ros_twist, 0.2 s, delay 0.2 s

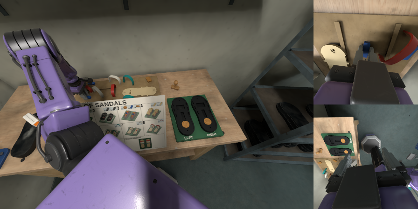R 420 -260 449, 0 0 -100, -62 -78 0, 94. L 252 720 27, 0 0 -100, 84 55 0, 19. Base. Head 34 55. Camera 110 40 650, 47 32 -82, 56 -83 0

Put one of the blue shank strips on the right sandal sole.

right_twist: {linear: {x: 0.000, y: 0.000, z: 0.000}, angular: {x: 0.00, y: 0.00, z: 0.00}}
right_gripper: {position: 0.094}
left_twist: {linear: {x: 0.000, y: 0.000, z: 0.000}, angular: {x: 0.00, y: 0.00, z: 0.00}}
left_gripper: {position: 0.011}
cmd_vel: {linear: {x: 0.000, y: 0.000}, angular: {z: 0.00}}
head: {pan: 0.00, tilt: 0.00}
